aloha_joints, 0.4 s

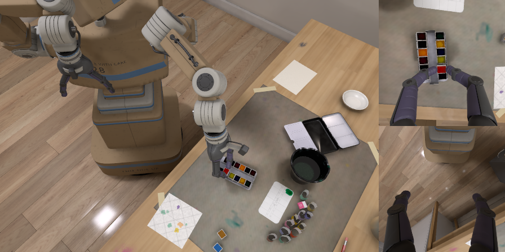R joints 164 -2 -97 87 -84 61 89, 311 -44 121, 0 0 -100, 0 100 0, 126, tips 0 -74 146, 0 74 147. L joints 149 -18 138 79 43 40 -14, 576 360 26, 27 22 -94, 81 -58 10, 16, tips 0 16 146, 0 -17 147. Torso joints 167. Camera 884 219 802, -52 5 -85, 10 100 0
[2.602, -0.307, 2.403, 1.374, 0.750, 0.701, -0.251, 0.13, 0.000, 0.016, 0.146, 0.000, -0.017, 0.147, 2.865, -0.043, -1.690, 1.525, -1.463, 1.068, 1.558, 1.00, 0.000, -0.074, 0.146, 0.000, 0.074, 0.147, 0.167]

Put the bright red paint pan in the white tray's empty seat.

[2.549, -0.143, 2.461, 1.138, 0.872, 0.900, -0.138, 0.01, 0.000, 0.012, 0.145, 0.000, -0.011, 0.145, 2.870, -0.044, -1.692, 1.521, -1.465, 1.072, 1.553, 1.00, 0.000, -0.074, 0.146, 0.000, 0.074, 0.147, 0.166]
